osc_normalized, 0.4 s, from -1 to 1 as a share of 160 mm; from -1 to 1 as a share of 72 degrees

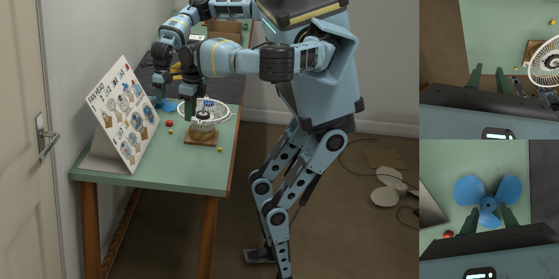R 506 -236 41, 0 -1 -100, -36 -93 0, 47. L 464 259 207, 0 1 -100, -49 -87 -1, 31. Base. Camera 733 1821 991, -19 -86 -48, -98 18 6

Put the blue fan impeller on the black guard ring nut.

[0.001, -0.002, -0.062, 0.000, 0.001, 0.007, 0.14, 0.000, 0.000, 0.000, 0.000, 0.000, 0.000, 0.43, 0.000, 0.000, 0.000]
